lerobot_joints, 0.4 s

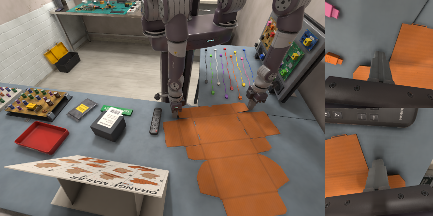R joints -6 32 77 68 -58 0 -19, 347 -160 15, 6 0 -100, -99 11 -6, 0. L joints 13 46 52 77 -107 0 -4, 394 268 15, 8 2 -100, 99 -12 8, 0. Torso joints 791. Base. Camera 837 -334 659, -65 14 -75, 23 97 -2
{"right_j1.pos": -5.8, "right_j2.pos": 31.6, "right_j3.pos": 76.9, "right_j4.pos": 68.0, "right_j5.pos": -58.3, "right_j6.pos": 0.3, "right_j7.pos": -19.5, "right_grip.pos": 0, "left_j1.pos": 13.4, "left_j2.pos": 46.4, "left_j3.pos": 52.2, "left_j4.pos": 76.7, "left_j5.pos": -106.6, "left_j6.pos": -0.1, "left_j7.pos": -3.7, "left_grip.pos": 0, "t1.pos": 791.0, "forward.pos": 0.0, "left.pos": 0.0, "turn_left.pos": 0.0}

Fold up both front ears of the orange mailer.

{"right_j1.pos": -7.5, "right_j2.pos": 34.2, "right_j3.pos": 73.3, "right_j4.pos": 69.1, "right_j5.pos": -58.0, "right_j6.pos": 0.0, "right_j7.pos": -19.3, "right_grip.pos": 0, "left_j1.pos": 13.0, "left_j2.pos": 43.8, "left_j3.pos": 57.6, "left_j4.pos": 73.4, "left_j5.pos": -105.5, "left_j6.pos": -0.2, "left_j7.pos": -2.9, "left_grip.pos": 0, "t1.pos": 791.0, "forward.pos": 0.0, "left.pos": 0.1, "turn_left.pos": 0.0}
